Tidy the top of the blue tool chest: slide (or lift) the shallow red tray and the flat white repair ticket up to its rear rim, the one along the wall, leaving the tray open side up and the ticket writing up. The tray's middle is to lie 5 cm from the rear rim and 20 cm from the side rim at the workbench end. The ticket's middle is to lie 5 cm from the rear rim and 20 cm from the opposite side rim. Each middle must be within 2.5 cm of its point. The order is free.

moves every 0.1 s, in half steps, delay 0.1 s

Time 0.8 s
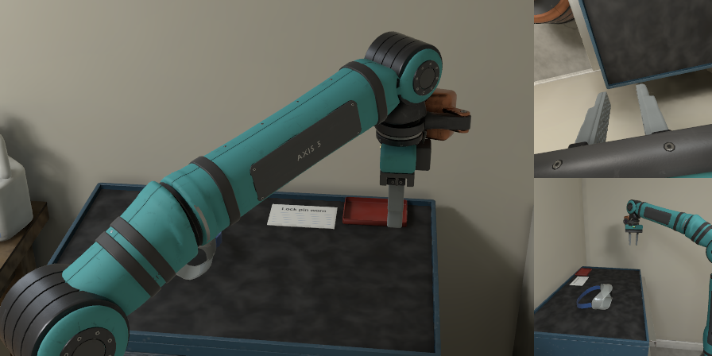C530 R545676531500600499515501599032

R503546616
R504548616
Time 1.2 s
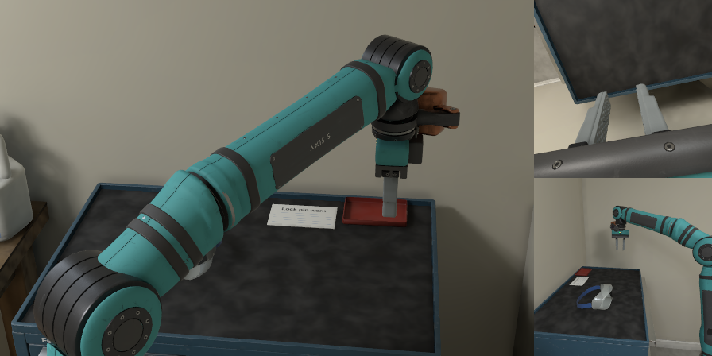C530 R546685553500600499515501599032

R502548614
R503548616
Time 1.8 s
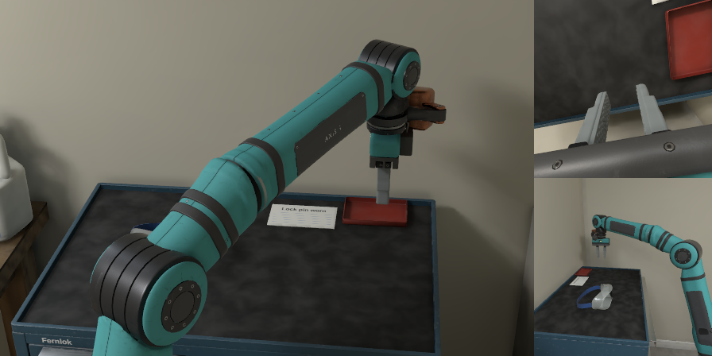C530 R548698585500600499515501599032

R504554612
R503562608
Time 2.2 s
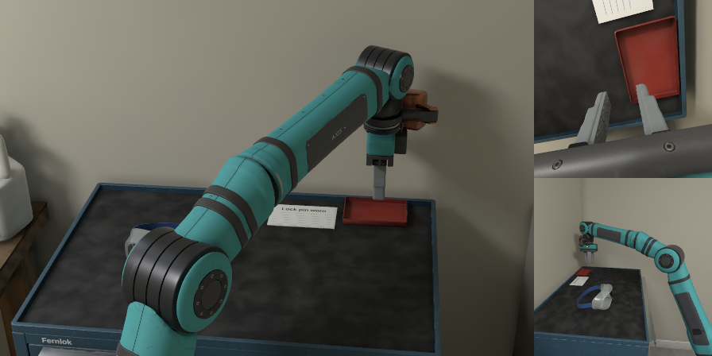C530 R549709605500600499515501599032

R501564541
R498548521
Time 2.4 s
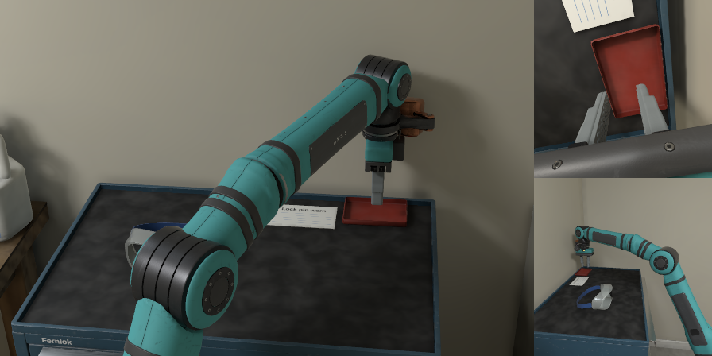C530 R549716611500600499515501599032

R498530509
hold
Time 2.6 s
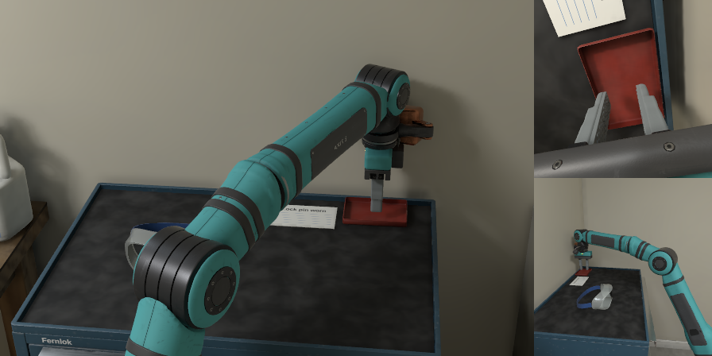C530 R549721613500600499515501599032

R498502498
hold
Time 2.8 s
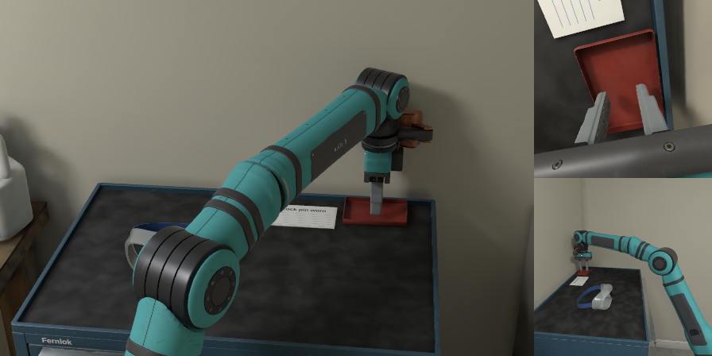C530 R549722613500600500515500599032

hold
hold
R498496498
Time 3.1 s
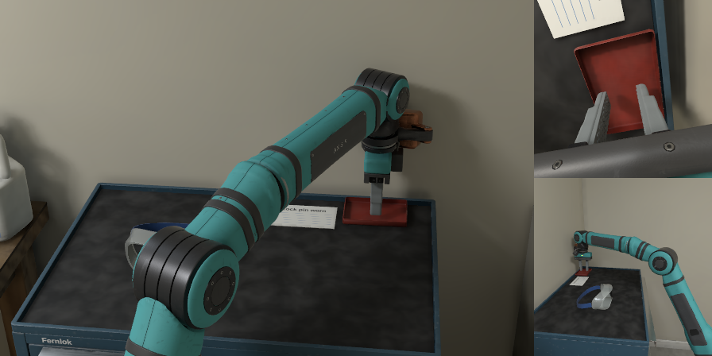C530 R549722613500600500515500599032

hold
R495492497
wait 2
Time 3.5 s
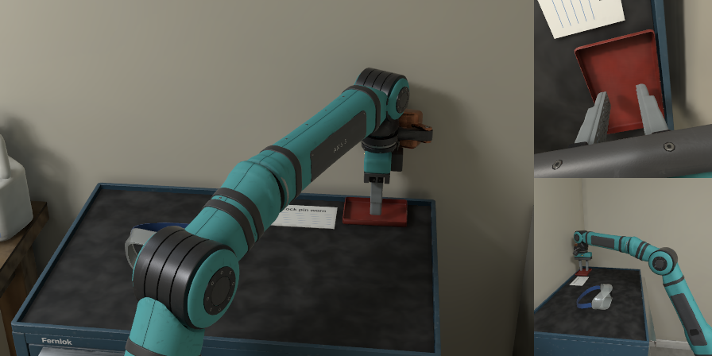C530 R549722613500600500515500599032

hold
hold
R498506498
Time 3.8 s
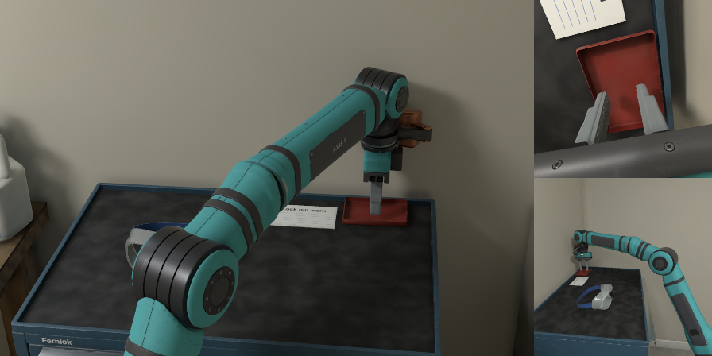C530 R549722613500600500515500599032

R498514498
R498516498
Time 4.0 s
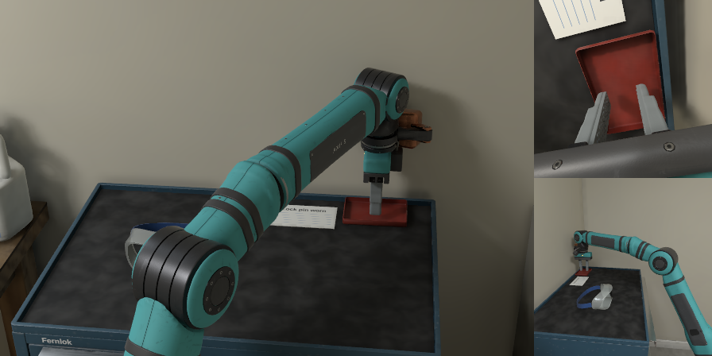C530 R549722613500600500515500599032

R498512498
R500506498
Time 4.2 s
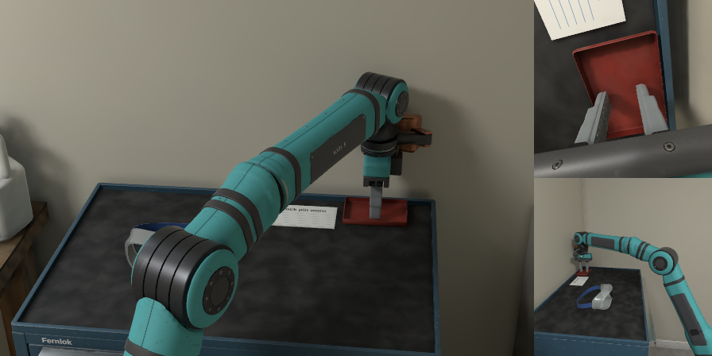C530 R549724613500600500515500599032

R500504498502500500530
hold
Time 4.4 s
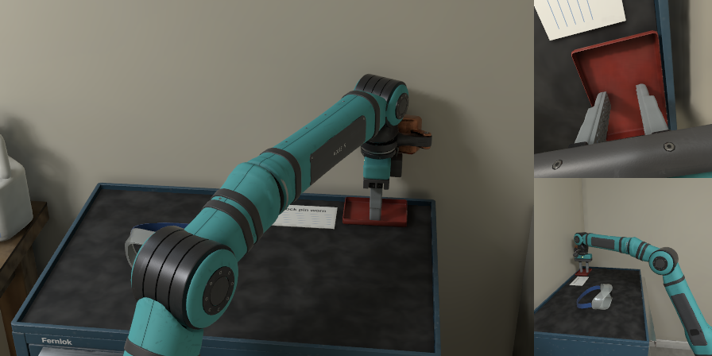C530 R549725613500600500515500599032

hold
hold
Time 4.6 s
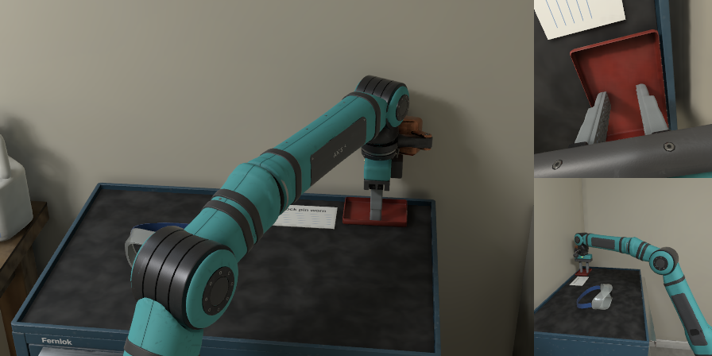C530 R549725613500600501515499599032

hold
hold
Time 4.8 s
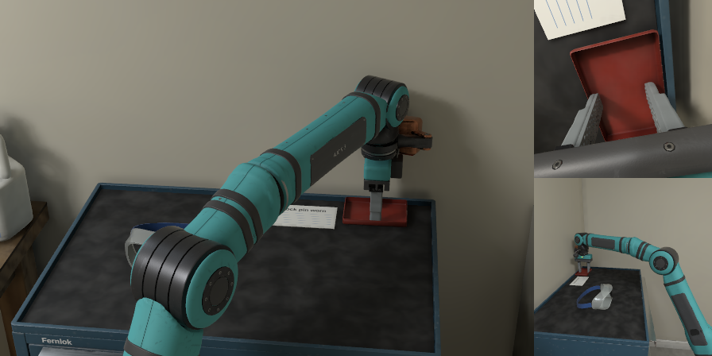C530 R549725613500600501515499599061

R498494498
R498482498
R498472498
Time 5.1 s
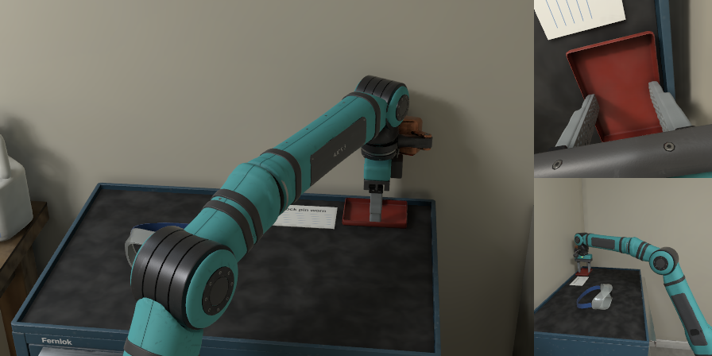C530 R549725613500600501515499599060

R495474497
hold
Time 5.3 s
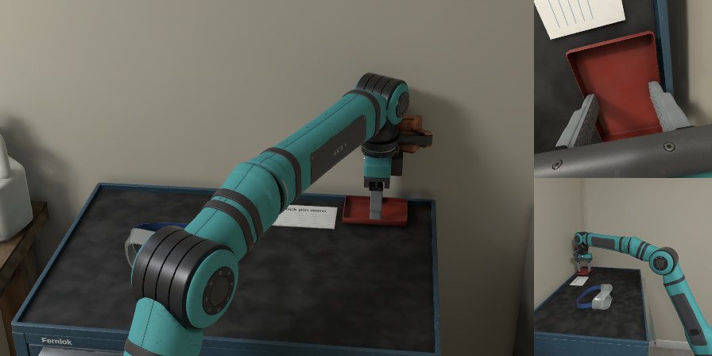C530 R549723613500600500515500599060

R498492498
hold
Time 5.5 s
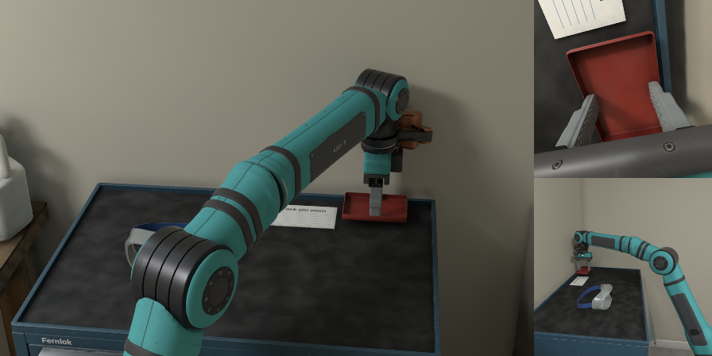C530 R549722613500600501515499599060

hold
hold
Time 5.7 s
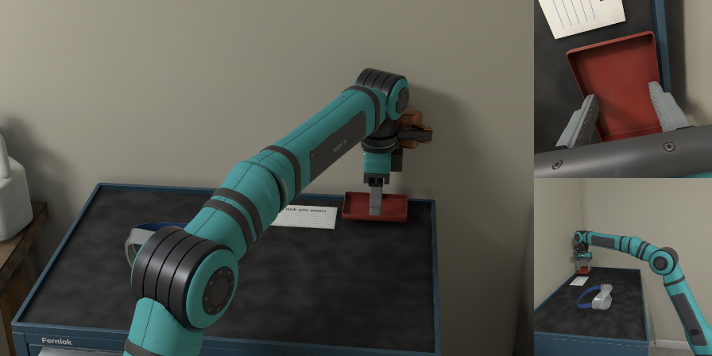C530 R549722613500600501515499599060

R493496497
R478496501
R454496504
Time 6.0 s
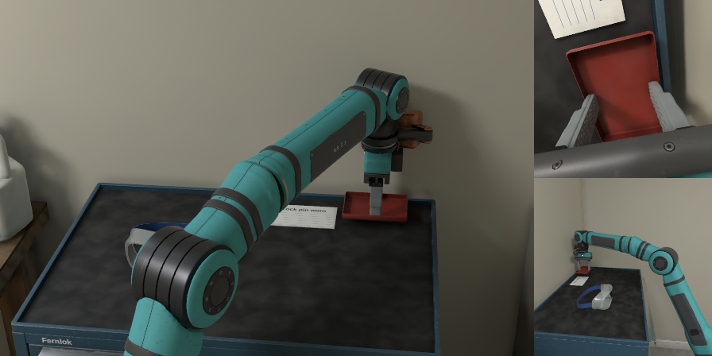C530 R549722613500600501515500599060

R426496508
R404494509
